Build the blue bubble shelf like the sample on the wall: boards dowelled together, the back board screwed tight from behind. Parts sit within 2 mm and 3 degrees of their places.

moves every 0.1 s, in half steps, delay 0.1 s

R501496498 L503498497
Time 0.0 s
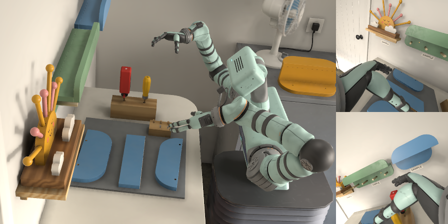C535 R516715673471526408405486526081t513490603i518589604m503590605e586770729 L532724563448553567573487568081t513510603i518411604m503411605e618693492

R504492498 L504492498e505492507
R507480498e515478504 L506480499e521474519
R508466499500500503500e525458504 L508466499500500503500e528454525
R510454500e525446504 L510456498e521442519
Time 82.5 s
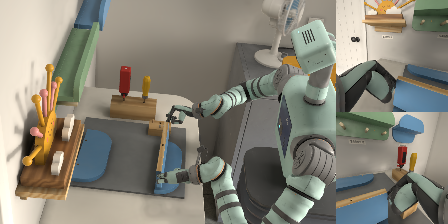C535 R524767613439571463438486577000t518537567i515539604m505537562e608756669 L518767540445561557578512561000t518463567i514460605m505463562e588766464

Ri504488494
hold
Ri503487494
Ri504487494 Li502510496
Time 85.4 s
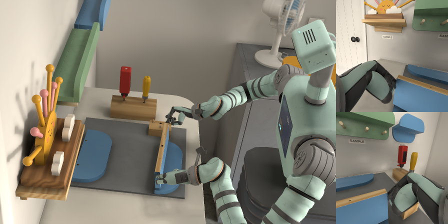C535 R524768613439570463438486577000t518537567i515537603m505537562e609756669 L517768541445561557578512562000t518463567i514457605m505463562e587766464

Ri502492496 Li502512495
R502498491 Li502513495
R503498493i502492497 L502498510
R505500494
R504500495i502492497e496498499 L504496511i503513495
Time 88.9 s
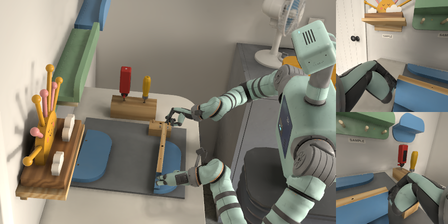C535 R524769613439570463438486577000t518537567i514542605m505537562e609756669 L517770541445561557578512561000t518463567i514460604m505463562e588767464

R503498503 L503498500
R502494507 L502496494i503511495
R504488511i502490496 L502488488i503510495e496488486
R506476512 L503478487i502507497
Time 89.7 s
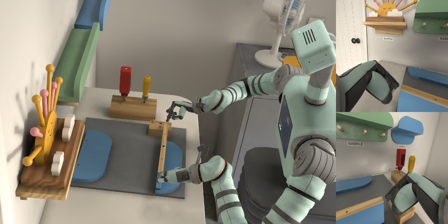C535 R524762615440571463437487577000t518536568i515535603m505537562e606753671 L518762539446561558578511561000t518464568i515465603m505463562e585765465

R496486461497498485500i500502501 L504484539497498485500i499495502
R497484456497498485500 L506482543497496485500i500499500e480514573
R498486458498496486500 L509484540498496486500i500498501
R499492463499496489500i500502501 L508490532499498489500
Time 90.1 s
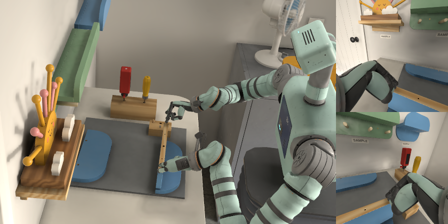C535 R523759607449576460435496576000t518537567i515538604m505537562e597756663 L518759548452568555578504563000t518463567i515461604m505463562e581769481

R500504477499498492500i499502501 L505502519
R500512490 L502510510500500497500
R501514496 L502514501
R501514498 L501514498
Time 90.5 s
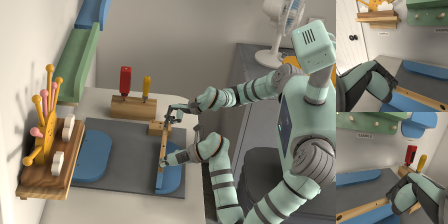C535 R523761603454579459434500575000t518537567i514540604m505537562e596758660 L519761552455571555577500563000t518463567i515459605m505463562e582770484

R503514500 L501514498
R503512500 L501514498
R501516498 L503516500e499498489
R501520498e503498505 L500520500e499498489
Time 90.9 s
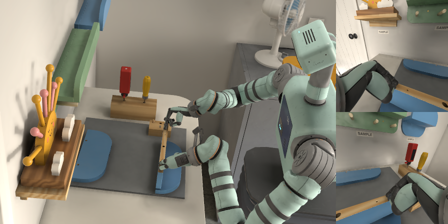C535 R523764603453578459434500575000t518537567i515540604m505537562e597758660 L519764552455570555577501563000t518463567i515460605m505463562e582769482

R501522498 L498522499e502500491
R498524499 L497524500e502500494
R498524499 L499522502e501502496
L500520503i499497501e503502497
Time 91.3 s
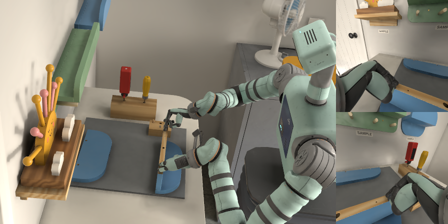C535 R522765603452578459434499575000t518537567i515538604m505537562e597757661 L519765551454570555577501564000t518463567i516462604m505463562e582769481

Li498497501
R499520494i499503501
Ri499504501 Li498496501
Li498496501
R502516494i499506502 L502516501
R509500495i498506502 L509500502498500496500
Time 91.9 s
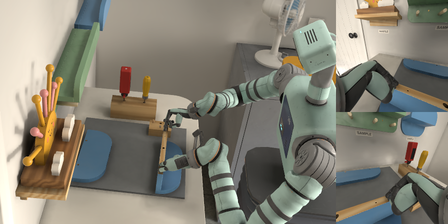C535 R522765603452578459434499575000t518537567i515538603m505537562e597758661 L519765552454570555577501563000t518463567i515462604m505463562e582769481

R514480496i498507502 L513480500i497496501
R510458498 L510458500i497496501e496502525
R507448498i500499500 L508448499i499498501e490496525
R507468498i500497499 L506468499i499500500e495496516
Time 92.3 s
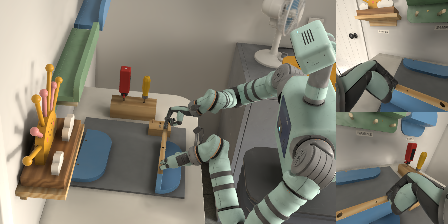C535 R524760603454579459434500575000t518537567i514544605m505537562e595758659 L520760552455571554577500564000t518463567i514459605m505463562e582770486

R504488498i500498500 Li500501500e496496505
Ri500498499
Ri500498500 Li500501500
hold
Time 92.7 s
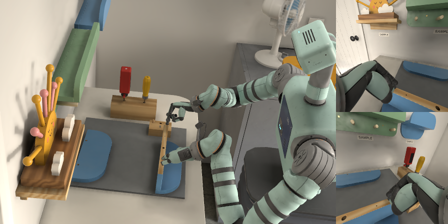C535 R524758602454579459434500575000t518537567i514541605m505537562e594758659 L520757552455571554577500564000t518463567i514459605m505463562e581770487

hold
Rt499500503i500503501m500500501
Rt498496519i500518504m499501513
Rt497479534i501534503m499516533
Rt496459533i503538500m500536540
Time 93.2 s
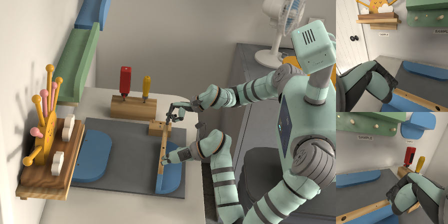C535 R524758603454579459434500575000t517537577i514549607m505536569e594758659 L520757552455571554577500564000t518463567i514460605m505463562e581770487

Rt496456520i505533497m501547530
Rt498469506i503523496
Rt499484499i503514497m501524502
Ri502506498
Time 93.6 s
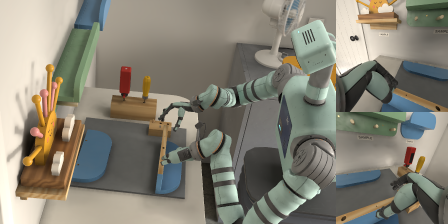C535 R524758603454579459434500575078t513493604i518586605m505581606e594758659 L520758552455571554577500564000t518463567i514460605m505463562e581770487

hold
hold
Lt500500503i500496501
Lt499504519i498482503
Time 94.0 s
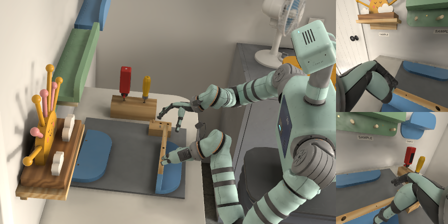C535 R524758603454579459434500575081t513490603i520587605m505589605e595758659 L520758552455571554577500564000t518463568i514459605m505463562e581770487

Lt497521534i498465502
Lt496541533i499458499
Lt496544519i500466496
Lt498531505
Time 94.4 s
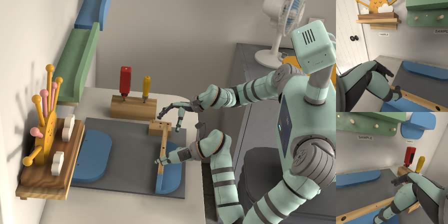C535 R524758603454579459434500575081t513489603i520586605m505589605e595758659 L520758552455571554577500564042t514495605i513418606m505463562e581770487

Lt499515499i500493498
Lt499506499
hold
Lt500501500
Rt500504501i501500500m500499500 Lt500497501i500501500
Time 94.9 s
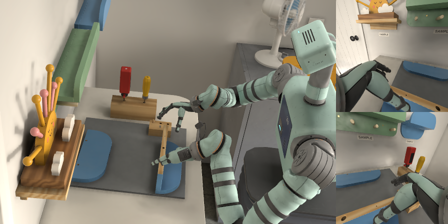C535 R524758603454579459434500575081t513489603i520586605m505589605e595758659 L520758552455571554577500564060t512510603i513411604m505463562e581770487

R498498506501494498500t500511501i500494500m500494500 L498496499500504500500t500491501i500505501
R495498516504488498500t500516501i500489500m500488500 L493496497498508499500t500495501i500504501
R490498528508482496500m500488500 L487494494496514499500t500495500i500507501
R486498537509474495500t500512500i500491499m500488500e515450555 L481492495496520499500t500496500i500507501
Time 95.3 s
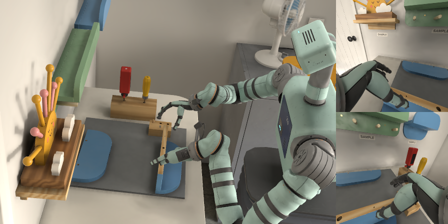C535 R523758606459581458428499569062t513503605i520576606m505579605e596753665 L519757551459572556581501559052t513504605i513416605m505463562e579768484

R483498540511472496500t500512500i500489500m500488500e519446556 L477492494496522499500t500495500
R485496542511470496500t500514500i500488500m500488500e519450546 L476492491496522499500t500495500i500505500
R485498542511470493500t500513500i500488500m500488500 L478492492496522499500t500495500i500504500
R483498543512472494500t500510500i500488500m500488500 L478492492496522499500t500495500i500504500
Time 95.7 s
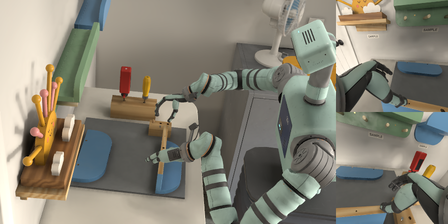C535 R519758615472586457414498551035t513517605i520564605m505565606e600742676 L513756551469575559590502544042t513498604i513424606m505463562e574762475

R483498543512470494500t500505500m500491500 L478490492496522499500t500495500i500504500
R485498542512470494500t500501499i500498499m500498499 L478492492497522497500t500496500i500504500
R485496542511470496500t500501500i500498500m500497500 L477492494497522497500t500496500i500504500
R483498540511470496500t500501500m500498500 L477492494496522499500t500497500i500504500
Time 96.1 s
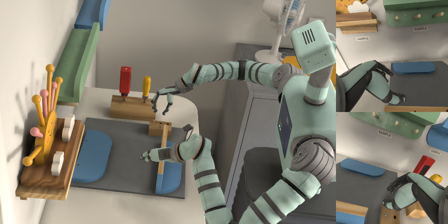C535 R515759625485590460404498530023t513522604i520557605m505558605e602734681 L508755549481577561596501528035t513493604i513428606m505463562e570755469

R483500540512472494500t500502500i500498500 L477490494496522499500t500497500i500504500
R484500539515472494500i500498500m500497500 L478492492496522499500t500497500i500504500
R489508527519478495500t500502499m500498499 L478492492496522499500t500496500i500504500
R496520512527488496500t500499500i501500500m500499500 L478492495496522499500t500496500i500505500
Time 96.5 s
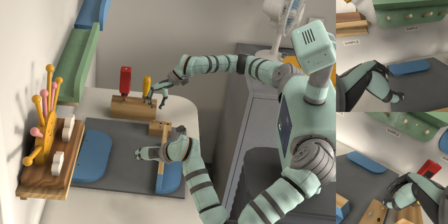C535 R512760634497595468400500510018t513524604i520555605m505555605e601730682 L503754548492579560599501511029t513490604i513433606m505463562e567749466

R499528502531496497500t500501500i500499500m500499500 L477490494496522499500t500496500i500505500
R501530496532500498500t500501500m500499500 L478492492496522499500t500496500i500505500
R502528494527500498500t500502500 L473492492496520499500t500496500i500506500
R501520496521500499500t500499500 L466492491497518500500t500496500i500506500
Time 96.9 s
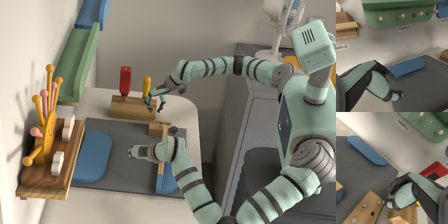C535 R512768634499599490400500508017t513525604i520554605m505554605e597731679 L497753547503582558600500495022t513485604i513439606m505463562e563744465

R503514497517500498500t500501500i500499500m500499500 L466494491498512499500t500496500i500506500
R503508497511500499500t500501500 L471496492t500496500i500506500
R503504497507500501500 L481496495500502500500t500496500i500506500
Rt500500501m500501500 Lt500495500i500506500
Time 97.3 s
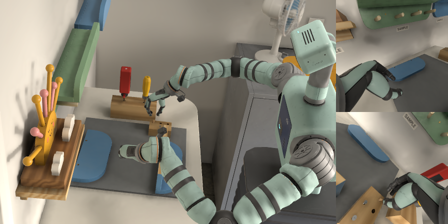C535 R511770634500600500400500508015t513525604i520553605m505553605e594732678 L491753546507582557599499488014t513481605i513446606m505463562e560741467

Lt500495500i500506500
R503496500 Lt500495500i501506500
Lt500495500i501507500
Rt500500499 Lt500495500i501507500
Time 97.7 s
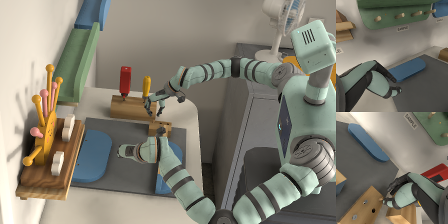C535 R512770634500600500400500508016t513525605i520553605m505554605e595732678 L491753546507582557599500488005t513476605i514452606m505463562e560741467

Lt500495500
Lt499495500i500504499
R503508500 Lt500495500
R503522500 Lt500495500
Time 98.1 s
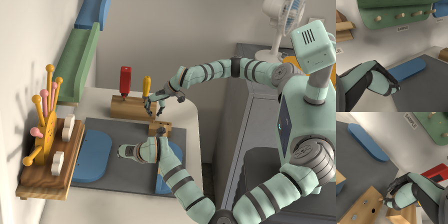C535 R512771634500600500400500508016t513525604i520553605m505554605e595733678 L491753546507582557599500489000t513470605i514458605m505463562e560741467

R502528501 Lt500494500
R500524500 Lt500494500
R503518500 Lt500496499i501504499
R503512500500498500500 Lt501495498i501505498m500500498
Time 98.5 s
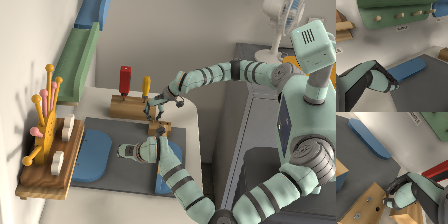C535 R512777635500600500400500508016t513525604i520553605m505554605e596736677 L491753546507582557599500489000t513466605i514457605m505463562e560741467

R501506498 Li501504499
Lt501495498i501505498m500500497
hold
Lm500500498
R503496500i500499500m500499500 Lm500500498
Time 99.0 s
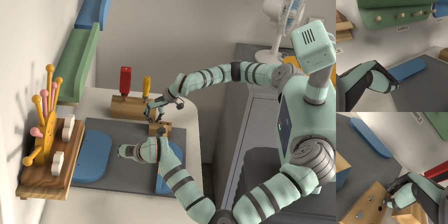C535 R512779635500600500400500507016t513525604i520553605m505554605e596736677 L491753546507582557599500489000t513466605i515458605m505463559e560741467

Rt500504500i500495500m500495500 Li500504499
hold
Ri500495500m500495500
Rt500503500i500495500m500495500 Lt500496498
Rt500503500i500495500m500495500
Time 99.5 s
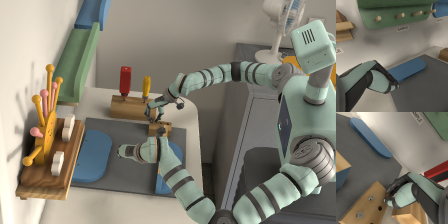C535 R512779635500600500400500507007t513528604i520548605m505549605e596736677 L491753546507582557599500489000t513466604i514458605m505463558e560741467

Rt500503500i500495500m500495500
Rt499503501i500496500m500495500 Lt500496499i501503499
Rt500501499i500498499m500499499
Rt500502499
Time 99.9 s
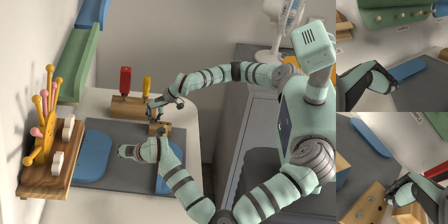C535 R512779635500600500400500507002t513530605i520544606m505544606e596736677 L491753546507582557599500489000t512467604i514458605m505463558e561741467

Ri499499499
R501492498t500505499i500498499m500497499 Lt500496498i500501499
R501486498i500499500
R501472498 Lt500497498
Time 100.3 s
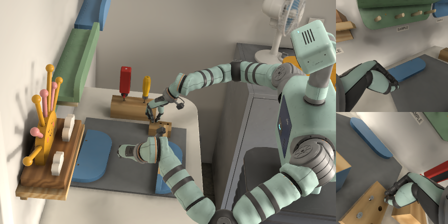C535 R511778635500600500400500507000t512530604i520540605m506544605e596736677 L491753546507582557599500489000t512468604i515459605m505463558e560741467

R503458497 Lm500500501
R507448482 Lt501496499
R509438463 Lm500500499
R511432445 Lm500500499
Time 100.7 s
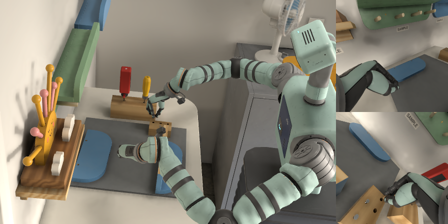C535 R512769632500600500400500507000t513530605i520542605m506544605e593731677 L491753546507582557599500489000t512469604i515460605m505463558e561741467

R513430426
R514446412
R516472400
R518488394
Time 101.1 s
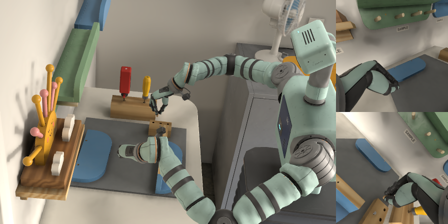C535 R515757615500600500400500507000t513530605i520542605m506544605e581728670 L491753546507582557599500489000t512469604i515460605m505463557e560741467

R519494393
R520498395
R518500401
R517504418 Li501499500
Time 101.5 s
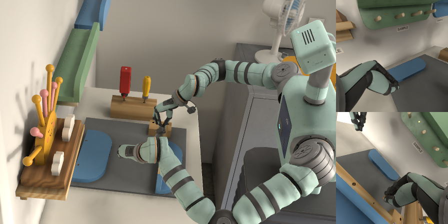C535 R518756592500600500400500507000t513530605i520542605m506544605e569729656 L491753546507582557599500489000t512469604i515460605m505463557e560741467

R514506437 Lt500496499i501499500
R509504456
R507502469
R507500482
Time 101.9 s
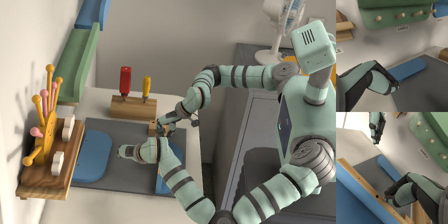C535 R520758579500600500400500507000t513530605i520542605m506544605e564730647 L491753545507582557599500489000t512469604i516460605m505463557e561741467

Re499510492 Lt500497498i500499500
hold
hold
R502502501 Li500499500
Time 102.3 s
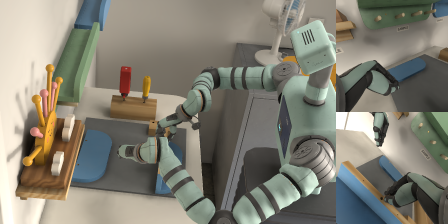C535 R521758577500600500400500507000t513530605i520542605m506544605e564731646 L491753546507582557599500489000t512469604i516460605m505463557e560741467

R500508500 Li500499500
R500508500 L503498500i500499500
R502506501 Li500499500
hold
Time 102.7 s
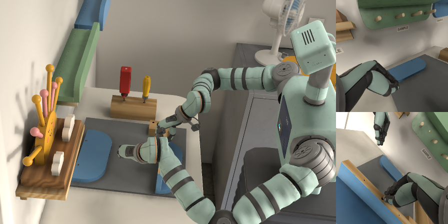C535 R520760577500600500400500507000t513530605i520542605m506544605e565732646 L491753545507582557599500489000t512469603i516460605m505463557e560741467

hold
hold
R503500500
R504502501
R503502503
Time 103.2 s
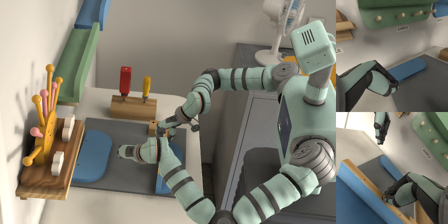C535 R521761577500600500400500507000t513530605i520542605m506544605e565733646 L491753545507582557599500489000t512469603i516460605m505463557e560741467

R502502501
R503502500
R503504500
hold
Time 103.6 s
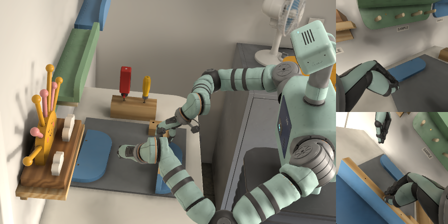C535 R521762578500600500400500507000t513531604i520542605m506544605e565733646 L491753545507582557599500489000t512469603i516460605m505463557e560741467

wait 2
Rt501502500m500498500 Li500499500
Rt500501500i500501500m500500501
Rt500499500m500501500
Rt500498500i500502501m500502500
Rt500497499i500504500m500503499
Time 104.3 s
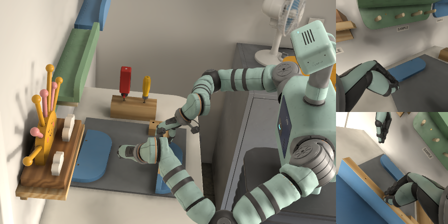C535 R521762577500600500400500507002t513529605i520541605m506545606e565733646 L491753545507582557599500489000t512469603i516460605m505463557e561741467

Rt500497500i500505501m500504500
Rt500494500i500513500m500509500
Rt500496500i500515499m500507500
Rt500498500i500508499
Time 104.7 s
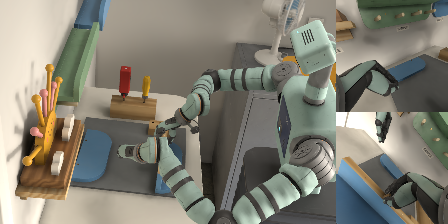C535 R521763578500600500400500507015t513525605i520552606m506553605e565733646 L491753545507582557599500489000t512469603i516460605m505463557e560741467

Ri500502500
R502494501t500501500
R502490501i500498500
R503484500492500501500
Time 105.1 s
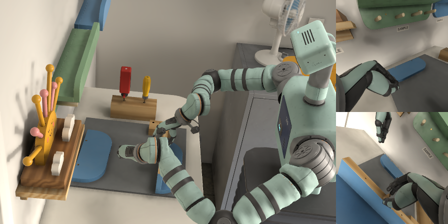C535 R521762578500600500400500507017t513525604i520554606m506554605e565733647 L491753545507582557599500489000t512469603i516460605m505463557e560741467

R503474503476500501500
R506474505468500502500
R510482503463502504500
R513488500462502503500
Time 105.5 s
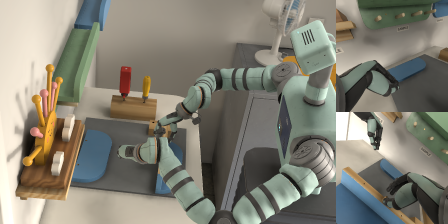C535 R521758577498598478400500507016t513525604i520553605m506554605e570736653 L491753545507582557599500489000t512469603i516460605m505463557e561741467

R513488500462500503500
R512490502463500504500
R510496503463500504500
R507500503462500503500
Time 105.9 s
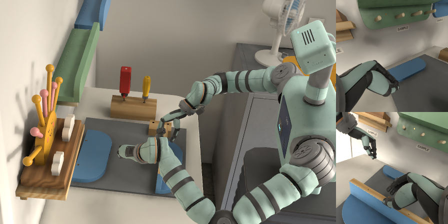C535 R524756577496587451400500508016t513525604i520553605m506554605e580743659 L491753545507582557599500489000t512469603i516460605m505463557e561741467

R503502505462500503500
R502506507462500503500 Li500499500
R503510505462500503500
R502508504471500505500
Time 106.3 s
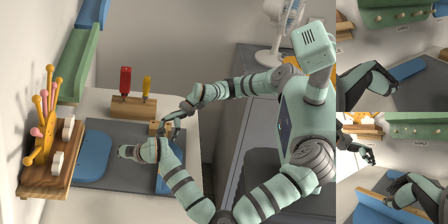C535 R524757577495569428400501507016t513525604i520553605m506554605e592752663 L491753546507582557599500489000t512469603i516460605m505463557e561741467

hold
R503500500497500500500
hold
hold
hold
